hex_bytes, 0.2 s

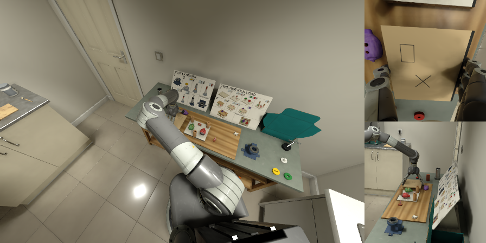R -77 866 686, 0 100 0, -43 0 -91, 152, tips 0 -96 174, 30 95 175, 0 95 175, -30 95 175. Base. Camera 906, 0 80 61, 100 0 0

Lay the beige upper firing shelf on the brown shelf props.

7FB8057D0800800800000800800800800800800800800800800800800800800800
